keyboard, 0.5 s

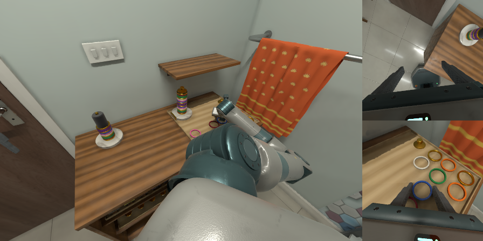R 281 580 678, 24 77 59, 93 0 -38, 68. L -493 298 157, 0 100 0, 40 0 92, 128. Base. Head -66 41. Camera 604, 0 66 75, 100 0 0

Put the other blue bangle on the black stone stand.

R> a15 r33 s3 e2 x9
